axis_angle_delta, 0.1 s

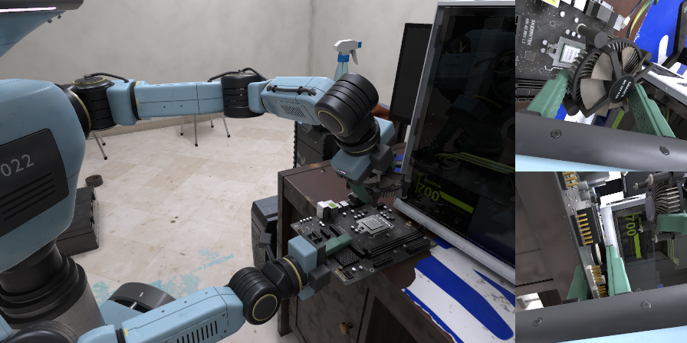R 577 244 7, 58 82 1, -1 -1 100, 14. L 615 316 120, 29 48 -83, 44 70 56, 71. Camera 608 -245 431, -34 80 -48, 92 38 -3

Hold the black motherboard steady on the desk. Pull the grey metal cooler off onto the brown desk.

right position: -0.1 0.0 -0.2; rotation: -0.62 0.71 0.34 0.1; gripper: 0.0
left position: -0.4 0.4 0.0; rotation: 1.00 -0.06 -0.01 0.1; gripper: 6.1
